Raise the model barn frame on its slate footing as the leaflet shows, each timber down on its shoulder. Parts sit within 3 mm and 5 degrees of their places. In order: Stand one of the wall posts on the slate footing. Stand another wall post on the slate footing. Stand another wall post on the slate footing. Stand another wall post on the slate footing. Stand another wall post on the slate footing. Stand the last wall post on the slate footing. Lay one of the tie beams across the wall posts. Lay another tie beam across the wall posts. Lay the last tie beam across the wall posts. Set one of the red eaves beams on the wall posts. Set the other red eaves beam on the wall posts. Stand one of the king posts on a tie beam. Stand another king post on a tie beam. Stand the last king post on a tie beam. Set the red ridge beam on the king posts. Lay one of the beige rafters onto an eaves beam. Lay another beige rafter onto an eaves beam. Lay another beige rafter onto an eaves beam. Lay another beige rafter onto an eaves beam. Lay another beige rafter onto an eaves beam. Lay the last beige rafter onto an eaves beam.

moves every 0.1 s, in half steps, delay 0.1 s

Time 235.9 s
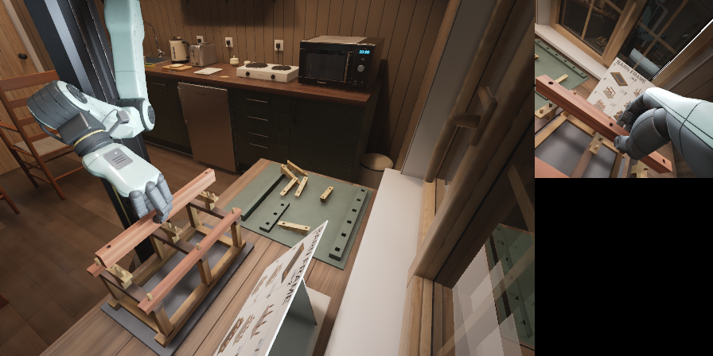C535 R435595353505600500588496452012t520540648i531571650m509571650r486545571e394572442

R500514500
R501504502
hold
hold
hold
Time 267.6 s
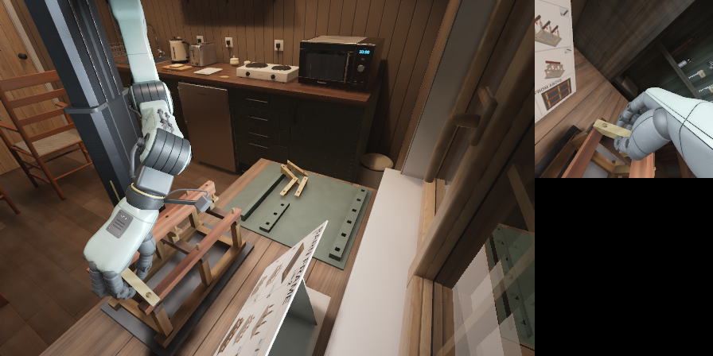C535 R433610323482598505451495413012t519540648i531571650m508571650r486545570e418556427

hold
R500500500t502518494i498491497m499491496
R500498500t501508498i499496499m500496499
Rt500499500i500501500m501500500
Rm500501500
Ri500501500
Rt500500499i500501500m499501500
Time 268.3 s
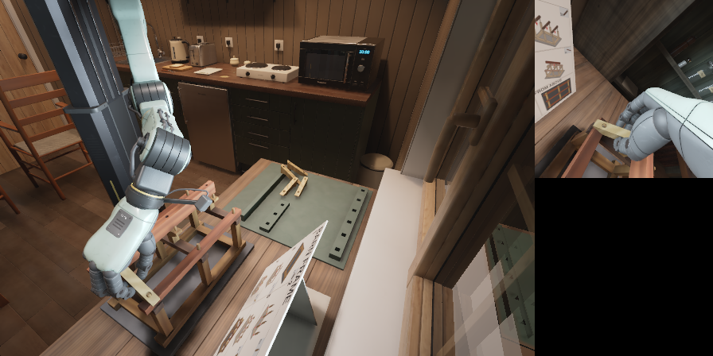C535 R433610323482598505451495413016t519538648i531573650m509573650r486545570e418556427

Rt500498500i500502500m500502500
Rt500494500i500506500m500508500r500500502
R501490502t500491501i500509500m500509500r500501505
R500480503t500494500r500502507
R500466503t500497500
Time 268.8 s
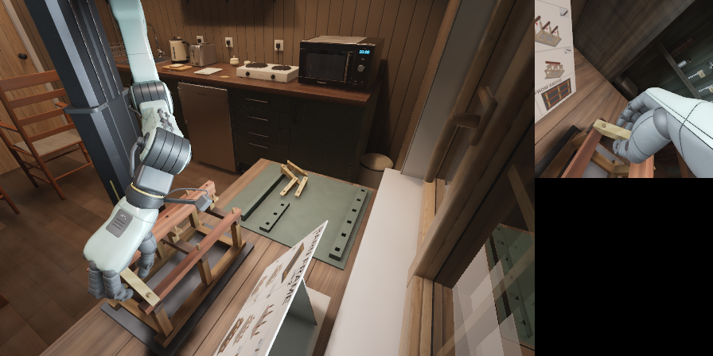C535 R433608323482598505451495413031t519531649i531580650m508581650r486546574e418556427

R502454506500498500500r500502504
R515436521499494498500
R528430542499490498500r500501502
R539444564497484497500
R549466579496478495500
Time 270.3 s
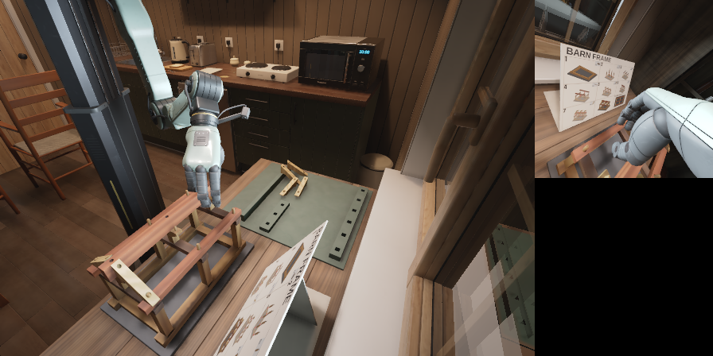C535 R469599378500600490506490401034t519529648i531583650m508583650r486548580e408581472

R555526590499470490500
R558526590501472489500
R558526590502472490500
R556526589502472490500
R556528589504472489500
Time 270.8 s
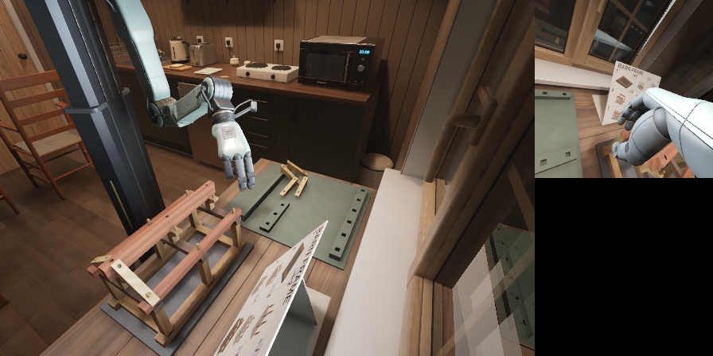C535 R485605403510599491532488406034t519529648i531583650m508583650r486548580e400584484

R556528589505472490500
R555526587504472492500
R558526587505470490500
R555532587505470490500
R554536585505472490500
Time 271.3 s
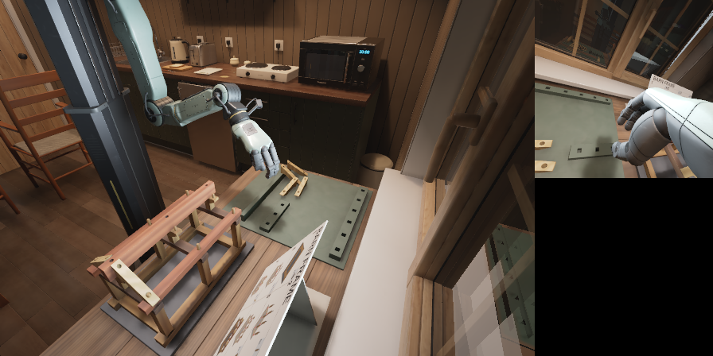C535 R501612427520598498555487418034t519529648i531583650m508583650r486548580e395585489

R554542583505472490500
R553548578505472490500
R549562574506474492500
R543572566505478493500
R532578547506484495500
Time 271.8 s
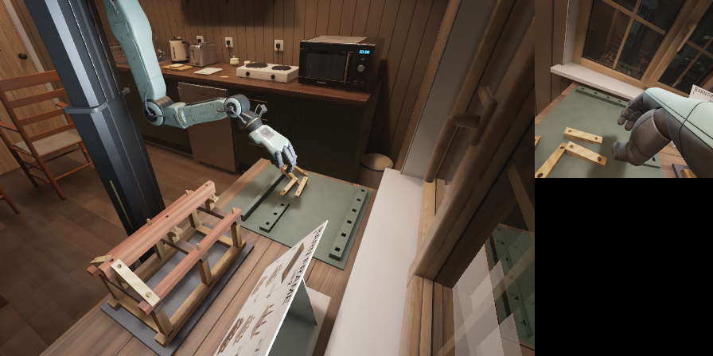C535 R515626449526596507573486434034t519529648i531583650m508583650r486548580e395585490

R519578529505490496500
R507562512
R503542503
R500522500
hold
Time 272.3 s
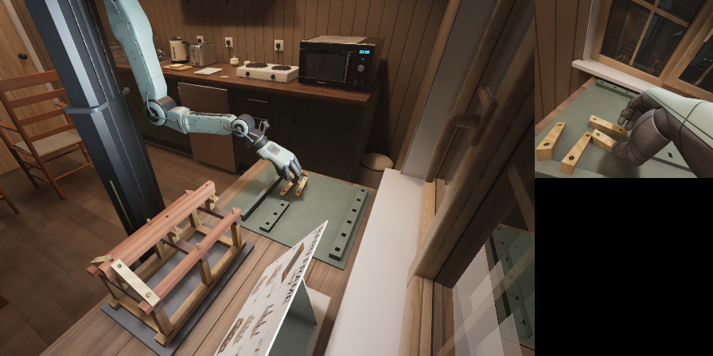C535 R519642455527596511577485438034t519529648i531583650m508583650r486548580e396585490

hold
hold
hold
R502516499t500502500i500497500m500496500
R502534499t500504500i500495500m500494500
R502540499t500504500m500494500
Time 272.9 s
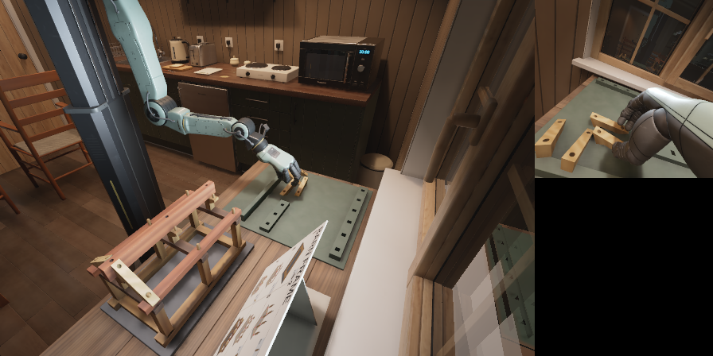C535 R519646455527596511577485438030t519531648i531580650m508579650r486548580e396585490

R499540498t500504500i500495500m500494499
R499532498t500503500i500495500m500494499
R500520500t500503500i500495500m500495500
R500508500t500504500i500495500m500496500
R498504501t500504500i500495500m500496500
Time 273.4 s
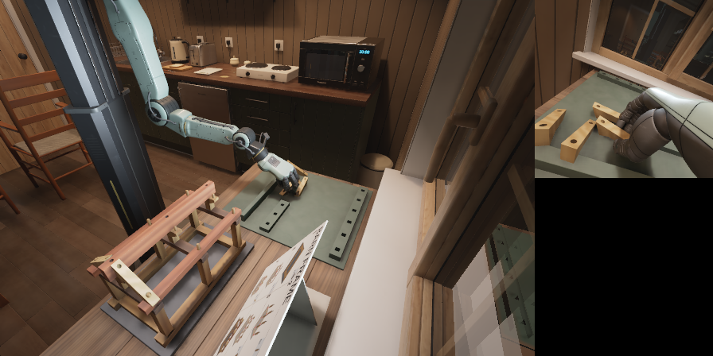C535 R519653455527596511577485438017t519536649i531573650m508572650r486548580e397585489

Rt500499500i500495500m500499500
Rt500503499i499498499m500498499
Rt501513497i499495498m499494498r500500497
R500500500t502522494i498492497m499491496r500500496
R500492500t502523492i498490496m499490495
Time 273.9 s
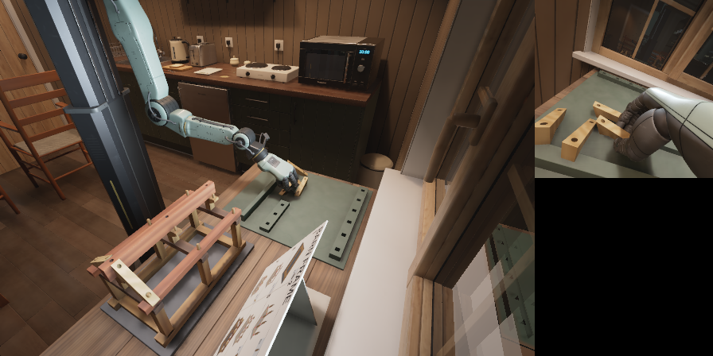C535 R519653455527596511577485438014t520538648i531571650m508570650r486549578e397585489

R500482500t502523493i498488496m500488495r500500497
R500472500r500500497
R500468500r500500497
R500470500r500501497
R500474500r500501497
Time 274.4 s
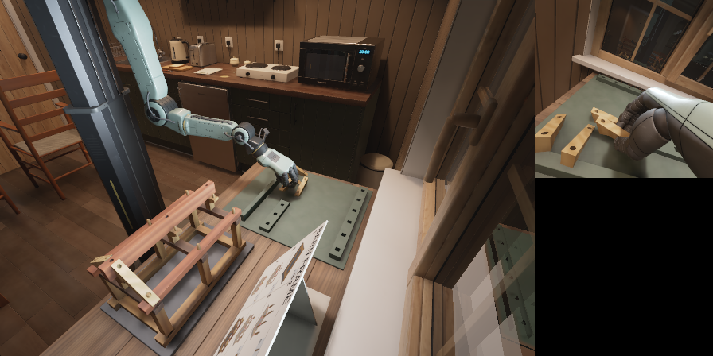C535 R519646455527596511577485438012t520538649i531570650m509570650r486549573e396585490

hold
R502496499t502523492i498489496r500501497
hold
hold
Rr500497500
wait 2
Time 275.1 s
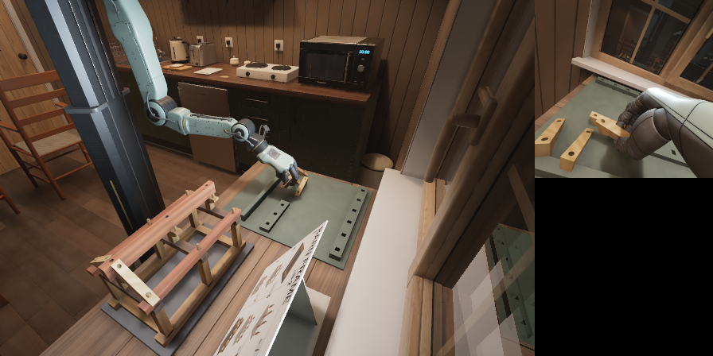C535 R519644454527596511577485438012t520539649i531570650m509570650r486547569e396585490

Rr500498501
Rr500498502
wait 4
R500484500
R499464498500502500500
R495440497502506499500
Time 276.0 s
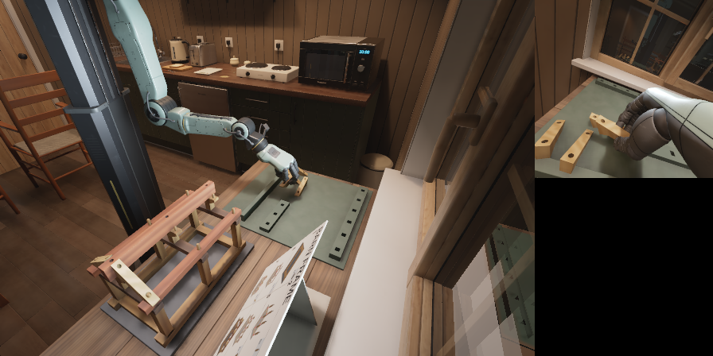C535 R519641454527596511576485437012t520539649i531570650m509570650r486545571e395585490

R490420495503512497500
R483406486503518497500
R475402477506524498500
R463406466507528496500
R454414458509530495500
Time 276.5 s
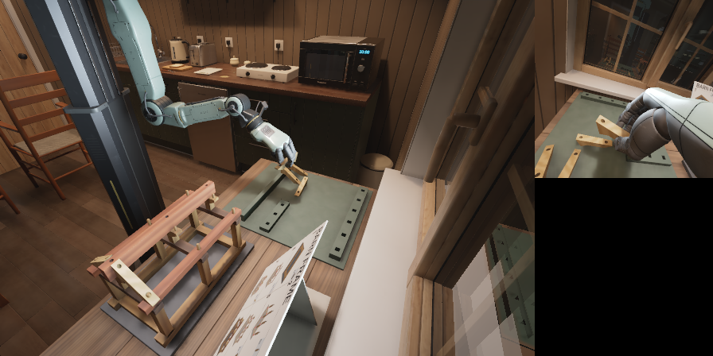C535 R513616449533594509563486424012t520539649i531570650m509570650r486545571e392585491

R445424450508530494500
R437436441506530495500
R430448436506532495500
R426460431505532493500
R422470429505530493500
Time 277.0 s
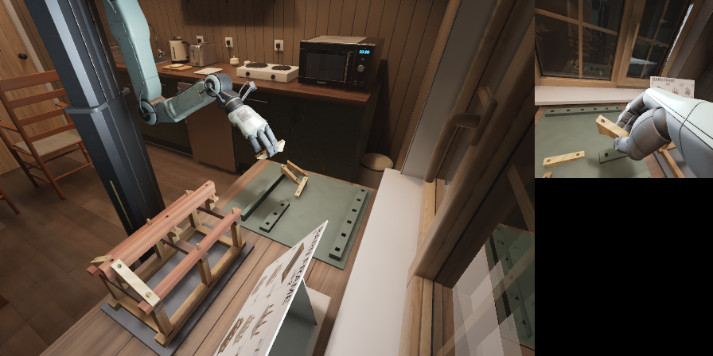C535 R496599433541591505538488408012t520539649i531570650m509570650r486545571e386585493

R421476428505530493500
R421482428504532492500
R421484428502532493500
R420482426502532493500
R420482426501532492500
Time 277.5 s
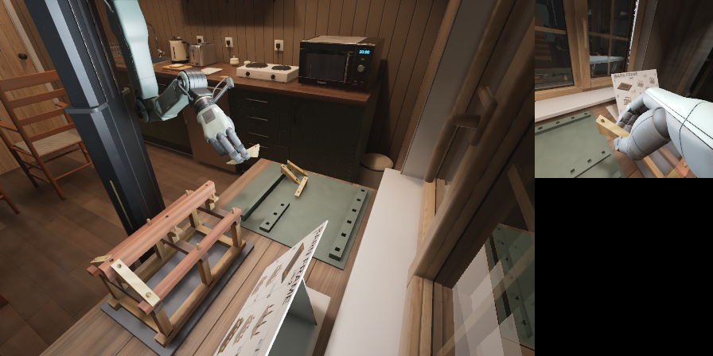C535 R474593413549587496509490401012t520539649i531570650m509570650r486545571e382585497

R423482427501530492500
R421482428501530492500
R420482426501532492500
R420484426499532493500
R423486427498532491500
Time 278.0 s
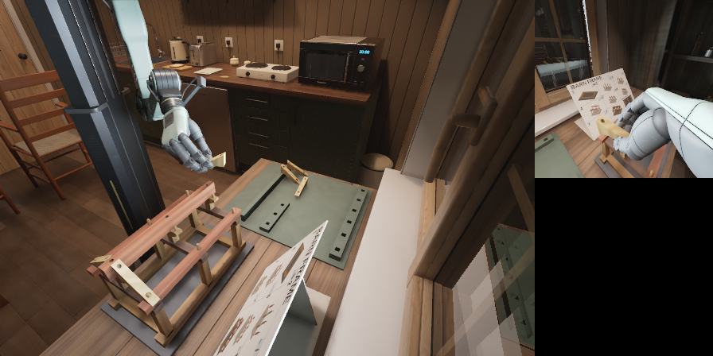C535 R455588395553583484483492402012t520539649i531570650m509570650r486545571e384585499

R423490427498532491500
R420498426498532491500
R421508428496532493500
R426528431498528494500
R433550439498524494500
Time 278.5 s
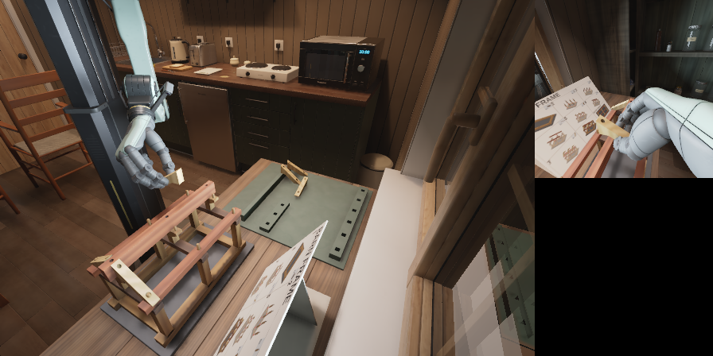C535 R434587375553578468456493410012t520539649i531570650m509570650r486545571e387585495

R454568458497516497500
R476574478497508500500
R491560492
R497540500
R498520501500502500500
